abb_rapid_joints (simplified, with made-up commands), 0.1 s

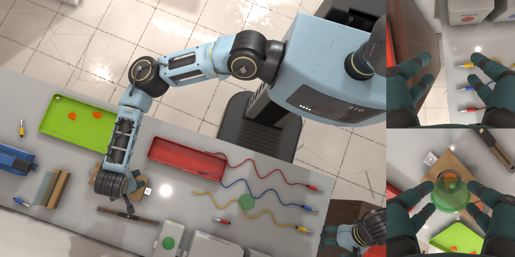R joints 29 61 -26 82 64 -92 51, 470 -465 92, 0 1 -100, 71 -71 0, 44, tips 19 -30 131, 19 30 131, -19 31 131, -19 -31 131. L joints 25 50 -36 130 -138 94 -43, 439 198 146, 37 -4 -93, -9 -100 0, 53, tips 18 35 131, 19 -34 131, -19 -34 131, -19 35 131. Torso joints 741. Base. Camera 424 -268 1136, -19 -5 -98, -32 95 1
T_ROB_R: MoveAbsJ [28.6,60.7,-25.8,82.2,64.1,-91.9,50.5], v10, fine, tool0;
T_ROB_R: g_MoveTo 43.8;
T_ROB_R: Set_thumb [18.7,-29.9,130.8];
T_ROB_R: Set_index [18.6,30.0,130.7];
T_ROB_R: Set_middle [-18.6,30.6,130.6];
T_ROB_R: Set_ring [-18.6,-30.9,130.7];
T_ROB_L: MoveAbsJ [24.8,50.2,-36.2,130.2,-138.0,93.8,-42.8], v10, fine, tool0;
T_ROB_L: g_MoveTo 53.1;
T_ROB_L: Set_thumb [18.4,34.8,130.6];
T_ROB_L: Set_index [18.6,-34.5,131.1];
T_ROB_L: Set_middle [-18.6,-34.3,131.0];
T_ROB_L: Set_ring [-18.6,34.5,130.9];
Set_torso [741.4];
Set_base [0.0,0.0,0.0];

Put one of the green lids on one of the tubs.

T_ROB_R: MoveAbsJ [28.8,60.4,-26.0,82.2,63.9,-91.9,50.5], v20, fine, tool0;
T_ROB_R: g_MoveTo 28.8;
T_ROB_R: Set_thumb [18.6,-25.7,130.3];
T_ROB_R: Set_index [18.6,22.8,129.6];
T_ROB_R: Set_middle [-18.6,23.2,129.5];
T_ROB_R: Set_ring [-18.6,-23.4,129.5];
T_ROB_L: MoveAbsJ [24.8,50.2,-36.2,130.1,-138.0,93.8,-42.8], v10, fine, tool0;
T_ROB_L: g_MoveTo 53.5;
T_ROB_L: Set_thumb [18.4,35.3,130.7];
T_ROB_L: Set_index [18.6,-35.4,131.1];
T_ROB_L: Set_middle [-18.6,-34.1,131.0];
T_ROB_L: Set_ring [-18.6,35.3,130.9];
Set_base [0.0,0.1,0.0];
